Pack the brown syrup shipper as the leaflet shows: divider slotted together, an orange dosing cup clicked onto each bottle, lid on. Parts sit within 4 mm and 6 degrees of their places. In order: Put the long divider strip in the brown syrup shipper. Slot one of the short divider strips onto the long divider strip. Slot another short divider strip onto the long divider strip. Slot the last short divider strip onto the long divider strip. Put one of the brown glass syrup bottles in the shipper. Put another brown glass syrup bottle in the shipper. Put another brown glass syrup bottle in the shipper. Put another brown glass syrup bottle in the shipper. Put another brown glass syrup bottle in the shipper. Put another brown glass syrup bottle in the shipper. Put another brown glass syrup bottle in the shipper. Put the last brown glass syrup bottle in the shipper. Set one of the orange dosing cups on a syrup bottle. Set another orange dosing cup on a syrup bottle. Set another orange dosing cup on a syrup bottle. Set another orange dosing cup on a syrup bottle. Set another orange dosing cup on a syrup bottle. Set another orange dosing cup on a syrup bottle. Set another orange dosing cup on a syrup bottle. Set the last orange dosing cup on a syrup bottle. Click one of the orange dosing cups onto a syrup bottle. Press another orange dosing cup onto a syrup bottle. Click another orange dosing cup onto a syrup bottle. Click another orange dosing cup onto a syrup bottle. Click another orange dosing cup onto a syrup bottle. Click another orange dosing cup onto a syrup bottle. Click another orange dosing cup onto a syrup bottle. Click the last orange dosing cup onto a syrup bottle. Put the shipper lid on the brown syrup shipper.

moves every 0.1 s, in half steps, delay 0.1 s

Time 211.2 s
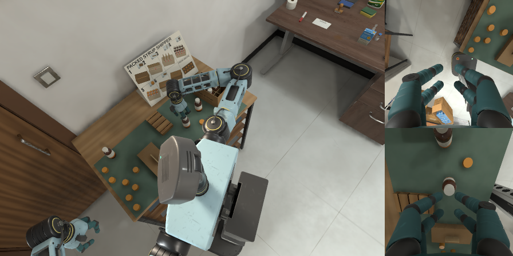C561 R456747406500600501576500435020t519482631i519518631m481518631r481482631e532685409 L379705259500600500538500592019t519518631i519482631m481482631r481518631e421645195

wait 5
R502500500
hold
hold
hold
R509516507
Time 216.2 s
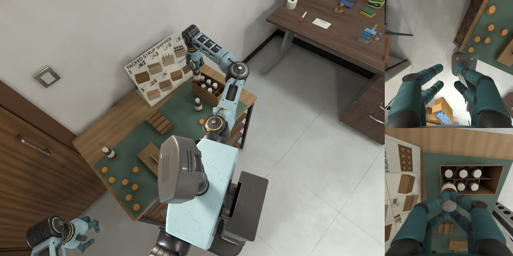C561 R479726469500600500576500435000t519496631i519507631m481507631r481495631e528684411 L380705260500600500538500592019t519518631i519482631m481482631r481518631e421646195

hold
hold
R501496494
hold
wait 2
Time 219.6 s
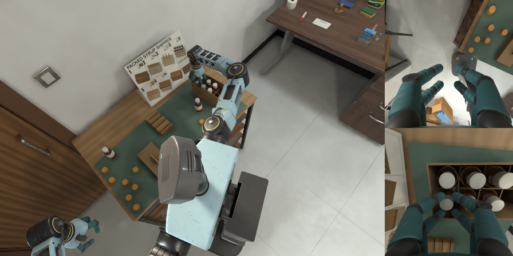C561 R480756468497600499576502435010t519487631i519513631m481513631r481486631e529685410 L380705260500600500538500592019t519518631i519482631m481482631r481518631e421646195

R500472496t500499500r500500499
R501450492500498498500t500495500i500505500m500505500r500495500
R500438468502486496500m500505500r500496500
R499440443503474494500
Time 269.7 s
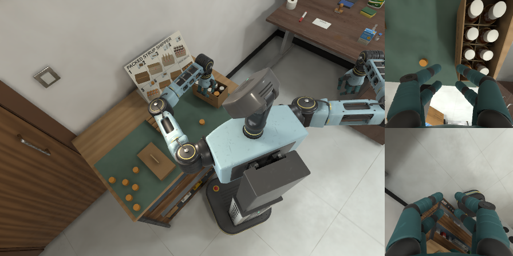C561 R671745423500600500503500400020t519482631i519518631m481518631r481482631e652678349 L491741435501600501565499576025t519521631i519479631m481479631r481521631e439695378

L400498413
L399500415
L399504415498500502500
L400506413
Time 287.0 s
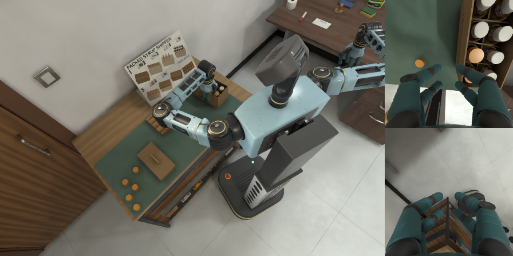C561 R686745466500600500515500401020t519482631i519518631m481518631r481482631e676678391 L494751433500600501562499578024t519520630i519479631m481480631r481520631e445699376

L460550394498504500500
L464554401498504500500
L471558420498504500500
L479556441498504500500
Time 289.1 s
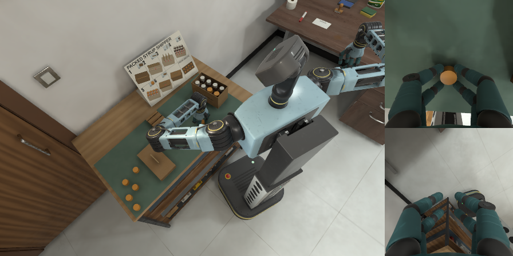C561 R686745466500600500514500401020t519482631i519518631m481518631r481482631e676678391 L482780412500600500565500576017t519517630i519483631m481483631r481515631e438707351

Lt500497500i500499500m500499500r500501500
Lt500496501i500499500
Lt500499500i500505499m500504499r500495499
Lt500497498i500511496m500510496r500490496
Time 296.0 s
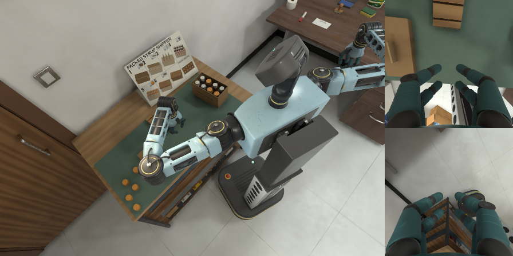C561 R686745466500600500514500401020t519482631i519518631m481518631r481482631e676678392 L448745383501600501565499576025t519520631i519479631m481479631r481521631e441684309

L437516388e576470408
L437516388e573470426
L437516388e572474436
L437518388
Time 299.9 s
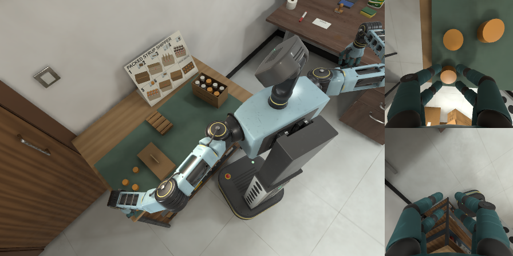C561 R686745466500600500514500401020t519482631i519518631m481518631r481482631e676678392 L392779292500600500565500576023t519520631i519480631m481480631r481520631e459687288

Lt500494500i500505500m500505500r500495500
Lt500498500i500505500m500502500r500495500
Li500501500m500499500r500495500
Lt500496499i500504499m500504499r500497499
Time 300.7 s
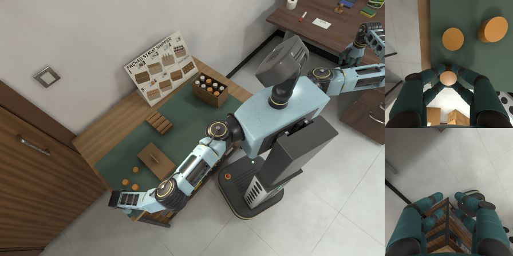C561 R686745466500600500514500401020t519482631i519518631m481518631r481482631e676678392 L392781292500600500565500576007t519511631i519487631m481486630r481512631e458687288

L505476511t499496499i500506498m500506498r500495498
L513452524
L530440554r500494498e533470476
L546442582t500495498i500507498m500507498r500493498e535468476
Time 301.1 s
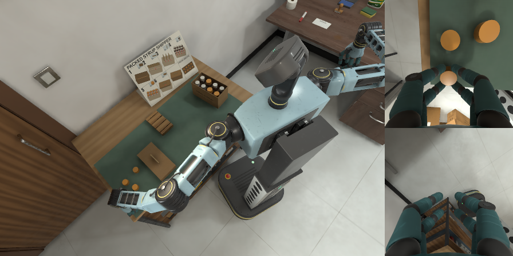C561 R686745466500600500515500401020t519482631i519518631m481518631r481482631e676678392 L393777294500600500565500576008t519511631i519487631m481486630r481513631e460685287

L556450603t500494497i500508497m500508497r500492497e530470482
L561458612i500509496m500509496r500491496e519470490
L563464616m500509497e513476495
L562468618t499494498e504482500
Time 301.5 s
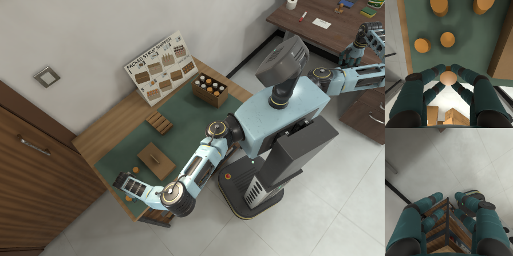C561 R686745466500600500514500401020t519482631i519518631m481518631r481482631e676678392 L403766313499600500565501576007t519510630i519487631m481486630r481512630e466678283

L564472619r500492497e496492503
L564474619
L564476619
L564478619
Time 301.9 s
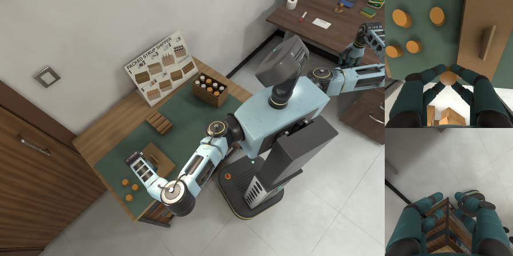C561 R686745466500600500514500401020t519482631i519518631m481518631r481482631e676678392 L414762331499600500565501576007t519510631i519487631m481486631r481512630e465677283

L564480619e460512527
L564480619e454518533
L563480616e446522544
L565482617e439522557
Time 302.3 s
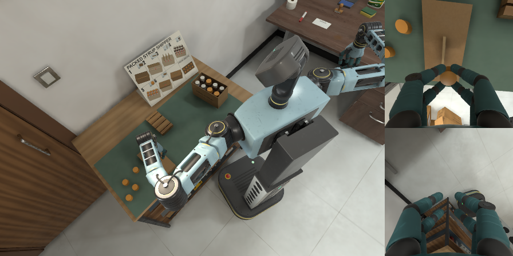C561 R686745466500600500515500401020t519482631i519518631m481518631r481482631e676678392 L425758352499600500565501576007t519510631i519487631m481486631r481512630e459678288

L565482617e436526567
L564482619
L563482616
L563484616t500495498i500508497m500508497r500493497
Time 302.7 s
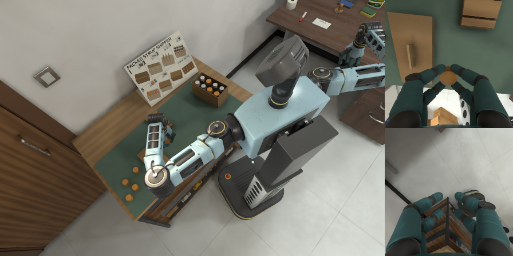C561 R686745466500600500514500401020t519482631i519518631m481518631r481482631e676678392 L437754374499600500565501576007t519510631i519487631m481486631r481512630e447682300

L563484616i500507498m500507498r500494498
L565484617t500496499i500506498m500506498r500495498
L565484617i500507498m500507498r500494498
L565484615
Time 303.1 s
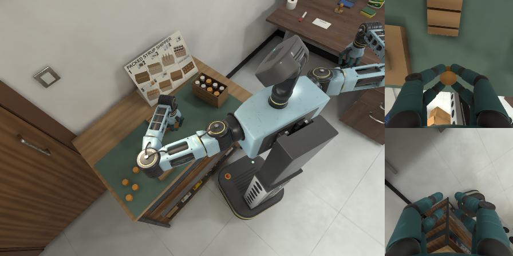C561 R686745466500600500515500401020t519482631i519518631m481518631r481482631e676678392 L449752395500600500565500576007t519510631i519487631m481486631r481512630e437688320

L563484614t499495498i500508497m500508497r500493497e488516634
L563484614i500509497m500509497r500492497
L563486614t499494497i500509496
L565486615r500491497
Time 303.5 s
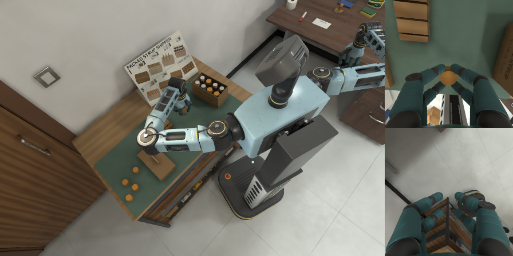C561 R686745466500600500514500401020t519482631i519518631m481518631r481482631e676678392 L461749416500600499565500576007t519510631i519487631m481486631r481512630e434692345

L565486615
L565486615
L563488614
L563488614
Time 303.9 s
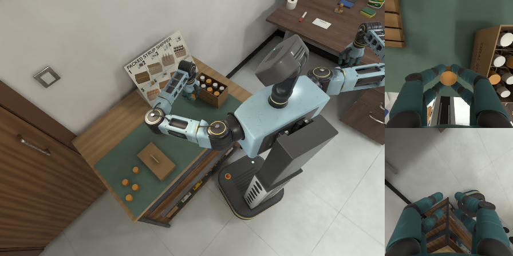C561 R686745467500600500514500401020t519482631i519518631m481518631r481482631e676678391 L473746437500600499565501576007t519510630i519487631m481486631r481512630e440694369

L561490614
L559492610
L553496599
L544500584
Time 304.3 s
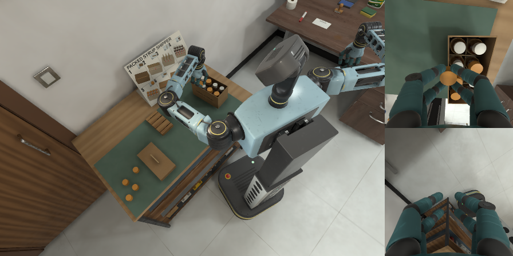C561 R686745467500600500514500401020t519482631i519518631m481518631r481482631e676678391 L486744461500600499565501576007t519510630i519487631m481486631r481512631e458692393

L531504560
L518508538
L506506519
L499504506
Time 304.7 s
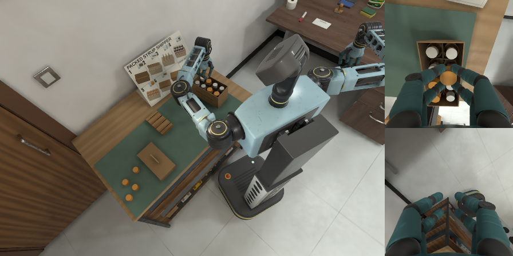C561 R687745467500600500514500401020t519482631i519518631m481518631r481482631e676678391 L492745471500600499565501576007t519510630i519487631m481486631r481512631e467692399

Lt499497499i500506498m500506498r500495498
hold
hold
hold
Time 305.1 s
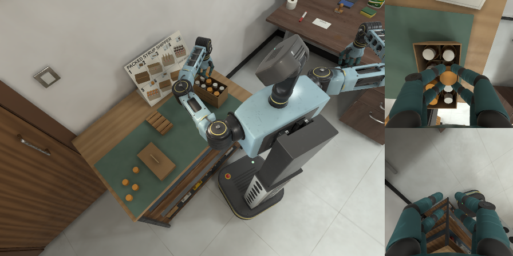C561 R686745466500600500514500401020t519482631i519518631m481518631r481482631e676678391 L493746472500600500565500576007t519511631i519487631m481486631r481513631e468692399

hold
L497498496
L497498494
hold
hold
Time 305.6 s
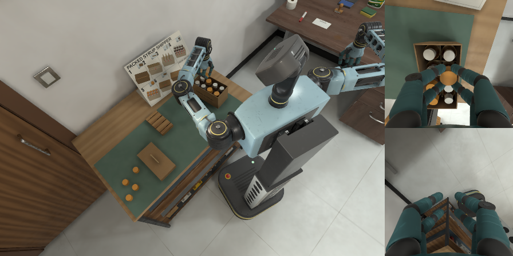C561 R686745466500600500514500401020t519482631i519518631m481518631r481482631e676678391 L492746472500600500565500576007t519511631i519487631m481486631r481513631e467692399

hold
L485508510502500500500
L471516523
L469522526504500502500
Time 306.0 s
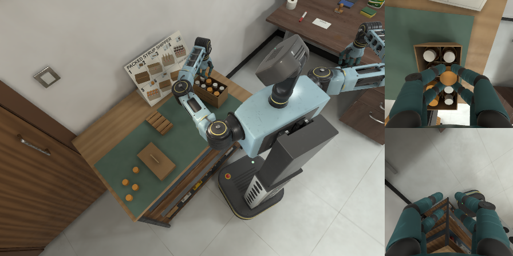C561 R686745466500600500514500401020t519482631i519518631m481518631r481482631e676678391 L491747473500600501565500576007t519511631i519487631m481486631r481513631e467692399

L476524519t500495498i500507497m500507497r500493497
L487522510504500502500i500508497m500508497r500492497
L494518501i500507497m500507497r500493497
L498514498t499496499i500506498m500506498r500494498
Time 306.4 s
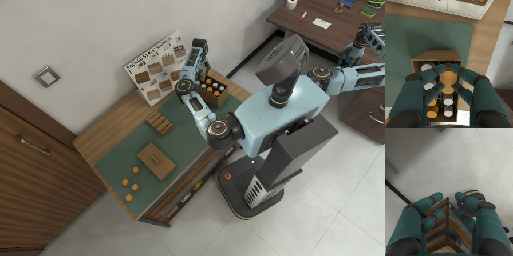C561 R686745467500600500514500401020t519482631i519518631m481518631r481482631e676678391 L487751477499600502565499576007t519510630i519487631m481486631r481512630e471694401

L498510496
L498508498
L500508498
L498508498500500498500
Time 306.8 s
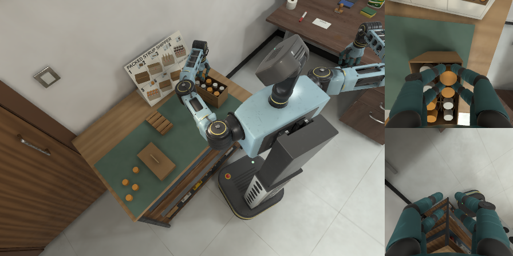C561 R686745466500600500514500401020t519482631i519518631m481518631r481482631e676678391 L487753477499600502565499576007t519511631i519487631m481486631r481513631e471694401

L498506496498500498500
L498506496496500498500
L498504496496500498500
hold
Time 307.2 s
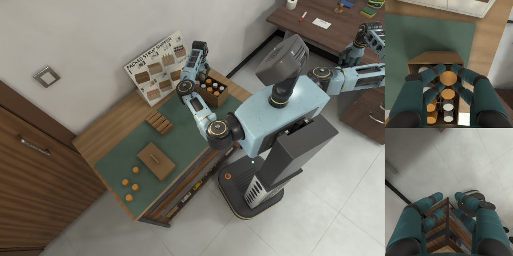C561 R686745466500600500514500401020t519482631i519518631m481518631r481482631e676678391 L487754477500600501565500576007t519511631i519487631m481486631r481513631e472695401

hold
hold
L500500496t500497498i500505498m500505498r500496498
L501500494t500502499i500500499m500501499r500500499
L505500491t500508500i500495500m500495500r500506500
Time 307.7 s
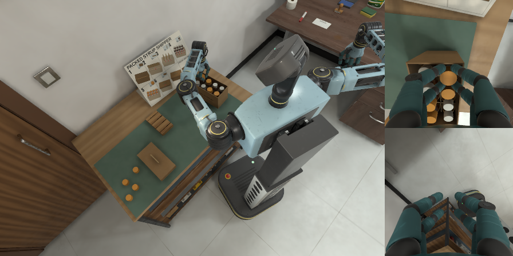C561 R686745466500600500514500401020t519482631i519518631m481518631r481482631e676678391 L487755477500600500565500576008t519511631i519487631m481486631r481513631e472695401

L509498489t499509501i500493501m500494501r500507501
L507496489t499509501i500492501m500493501r500507501
L505492493t499507501r500507501
L501470492t500506501i500498500m500498500r500507501
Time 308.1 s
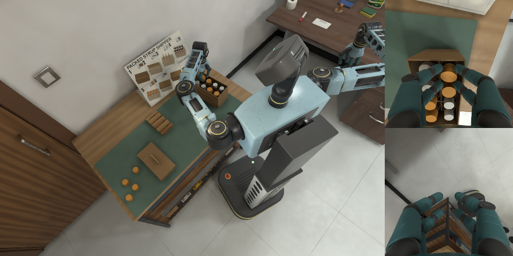C561 R686745466500600500515500401020t519482631i519518631m481518631r481482631e676678391 L488754476500600500565500576022t519518631i519480631m481480631r481518631e471695401

L496448485t500505501
L477434457r500502500
L457436424t500499500r500499500
L442448400498498500500t500497500r500498500
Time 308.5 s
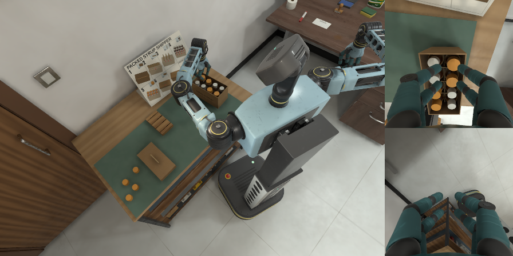C561 R687746467500600499514499401020t519482631i519518631m481518631r481482631e676678391 L486746472500600501565499576028t518523632i519479631m481479631r481523631e466692399

L435464389r500498500
L433476385498498500500
L433484385498498500500
L433490385
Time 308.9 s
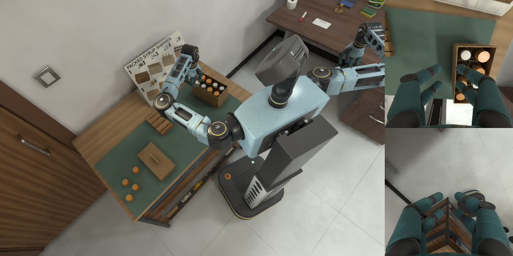C561 R686745466500600500514500401020t519482631i519518631m481518631r481482631e676678391 L474739453500600502564499577025t518521632i519479631m481479631r481521631e449691383

L434494383496498500500
L432498383
L432500383496498500500
L432504383
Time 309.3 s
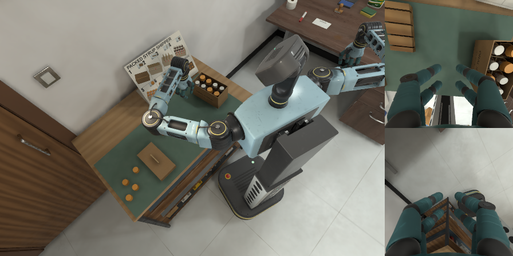C561 R686745466500600500514500401020t519482631i519518631m481518631r481482631e676678391 L461738430499600501563499577025t518520632i519479631m481479631r481521631e436690357

L434504383498498500500
L433506385498498500500
L433506385
L431506385498498500500
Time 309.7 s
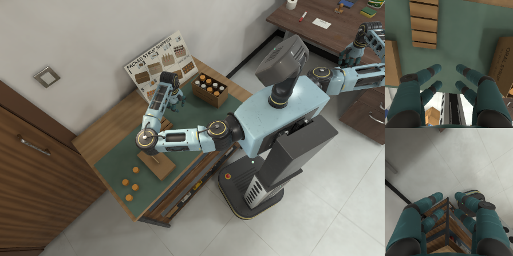C561 R686745466500600500514500401020t519482631i519518631m481518631r481482631e676678392 L450739412499600501563499578025t518520632i519479631m481479631r481521631e434689340

L432508383
L434508383498498500500
L433510385
L435510385498498500500e546484401
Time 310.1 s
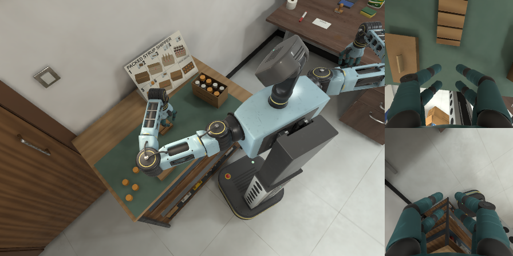C561 R686745466500600500514500401020t519482631i519518631m481518631r481482631e676678392 L438741392500600501562500579025t518520632i519479631m481479631r481521631e438686317

L435512387498498500500
L435512387
L435514387498498500500
L435514387
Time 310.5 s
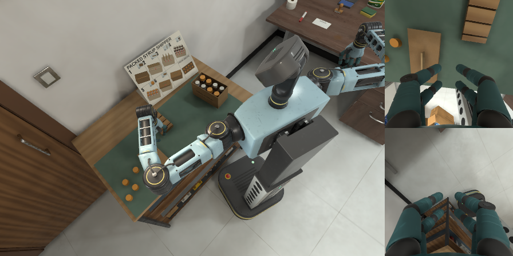C561 R686745466500600500514500401020t519482631i519518631m481518631r481482631e676678392 L424743369500600500561500579025t518520632i519479631m481479631r481521631e449682297

L435514387e548492449
L435516387500498500500
L435518387
L435520387498498502500
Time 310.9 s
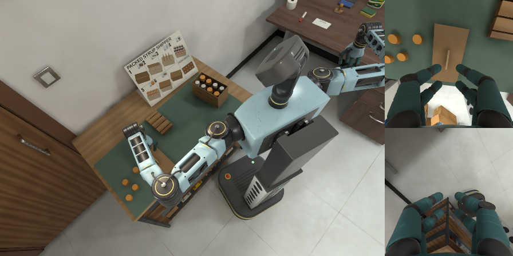C561 R686745466500600500514500401020t519482631i519518631m481518631r481482631e676678392 L414746352501600501560499580025t518520632i519479631m481479631r481521631e456681290

L435522389498498502500
L435524391e516502488
L435526391500498502500e509506493
L435530391e498510500
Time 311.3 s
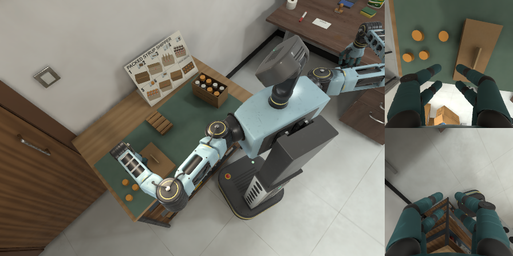C561 R686745466500600500514500401020t519482631i519518631m481518631r481482631e676678392 L402750332501600501560499580025t518520632i519479631m481479631r481521631e461680286

L437536392498498502500e491512505
L438542398498498502500
L441550404
L451554422
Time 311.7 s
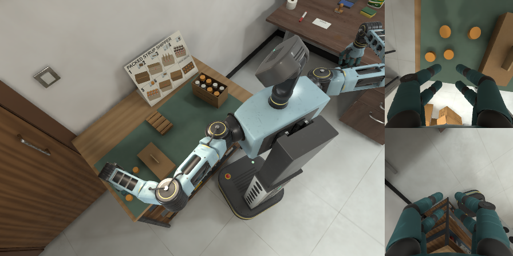C561 R686745466500600500514500401020t519482631i519518631m481518631r481482631e676678392 L390757312501600501559499581025t518520632i519479631m481479631r481521631e460682287

L463556439
L476548463
L488536482
L495522495
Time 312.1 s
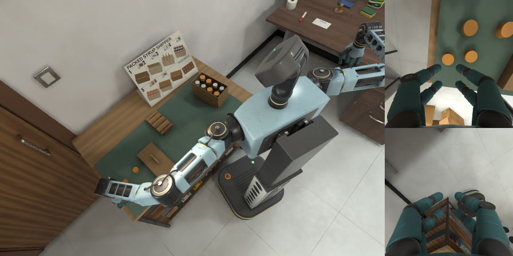C561 R686745466500600500515500401020t519482631i519518631m481518631r481482631e676678392 L384766302501600500558499581025t518520632i519479631m481479631r481521631e455685291

hold
hold
hold
L500498502500498500500
hold
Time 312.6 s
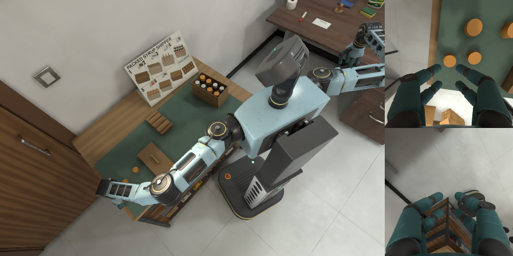C561 R686745466500600500514500401020t519482631i519518631m481518631r481482631e676678392 L383768302500600500558500581025t518520632i519479631m481479631r481521631e454686292

L497510506
L488528513
L484544518
L484552516
